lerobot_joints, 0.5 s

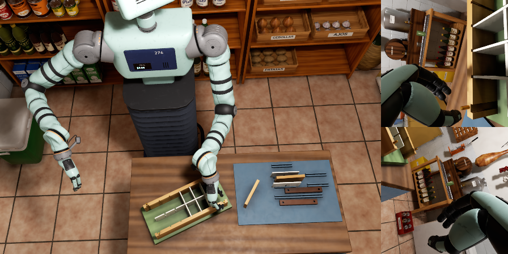R joints 11 62 -15 118 57 -57 17, 475 -321 203, 39 -16 -91, 79 56 24, 24, tips 13 21 105, 18 57 105, 3 57 105. L joints 27 12 -14 93 18 -96 28, 544 237 128, 9 48 -87, -98 18 0, 27, tips 12 -19 104, 18 -59 105, 4 -59 105. Torso joints 400. Base. Camera 910 164 1487, -45 -2 -89, 4 100 -4
{"right_j1.pos": 11.3, "right_j2.pos": 61.6, "right_j3.pos": -15.2, "right_j4.pos": 117.6, "right_j5.pos": 56.8, "right_j6.pos": -56.8, "right_j7.pos": 17.1, "right_grip.pos": 30, "right_thumb_x.pos": 12.5, "right_thumb_y.pos": 20.9, "right_thumb_z.pos": 104.6, "right_index_x.pos": 17.8, "right_index_y.pos": 57.4, "right_index_z.pos": 105.0, "right_middle_x.pos": 3.5, "right_middle_y.pos": 57.3, "right_middle_z.pos": 105.4, "left_j1.pos": 27.0, "left_j2.pos": 12.2, "left_j3.pos": -13.7, "left_j4.pos": 92.9, "left_j5.pos": 17.6, "left_j6.pos": -96.1, "left_j7.pos": 28.2, "left_grip.pos": 34, "left_thumb_x.pos": 12.3, "left_thumb_y.pos": -19.3, "left_thumb_z.pos": 104.1, "left_index_x.pos": 17.5, "left_index_y.pos": -59.3, "left_index_z.pos": 105.3, "left_middle_x.pos": 3.5, "left_middle_y.pos": -59.4, "left_middle_z.pos": 105.3, "t1.pos": 399.7, "forward.pos": 0.0, "left.pos": 0.0, "turn_left.pos": 0.0}

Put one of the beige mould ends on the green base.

{"right_j1.pos": 11.3, "right_j2.pos": 61.6, "right_j3.pos": -15.2, "right_j4.pos": 117.6, "right_j5.pos": 56.8, "right_j6.pos": -56.8, "right_j7.pos": 17.1, "right_grip.pos": 30, "right_thumb_x.pos": 12.5, "right_thumb_y.pos": 20.4, "right_thumb_z.pos": 104.5, "right_index_x.pos": 17.8, "right_index_y.pos": 57.3, "right_index_z.pos": 105.0, "right_middle_x.pos": 3.5, "right_middle_y.pos": 57.4, "right_middle_z.pos": 105.4, "left_j1.pos": 28.1, "left_j2.pos": 12.3, "left_j3.pos": -12.2, "left_j4.pos": 89.7, "left_j5.pos": 13.3, "left_j6.pos": -108.7, "left_j7.pos": 48.8, "left_grip.pos": 34, "left_thumb_x.pos": 12.3, "left_thumb_y.pos": -19.1, "left_thumb_z.pos": 104.1, "left_index_x.pos": 17.5, "left_index_y.pos": -58.9, "left_index_z.pos": 105.4, "left_middle_x.pos": 3.5, "left_middle_y.pos": -59.4, "left_middle_z.pos": 105.3, "t1.pos": 399.6, "forward.pos": 0.0, "left.pos": 0.1, "turn_left.pos": 0.0}
